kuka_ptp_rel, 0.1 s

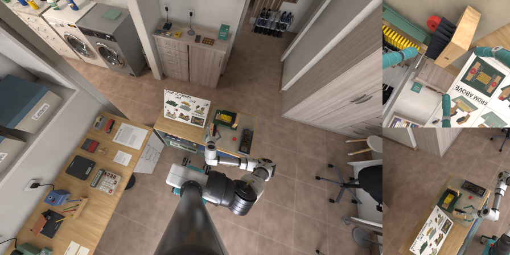R joints 43 37 -106 131 -16 -90 6, 438 -23 131, 74 10 -66, -14 99 -1, 104, tips 0 -59 199, 50 29 199, -50 29 199. Torso joints 506. Base. Camera 27 12 1185, 34 13 -93, 34 -94 0

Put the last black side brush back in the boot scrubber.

PTP_REL {A1 -0.47, A2 -0.31, A3 0.07, A4 -2.04, A5 -0.40, A6 1.56, A7 0.48}
GRIP(103.9)
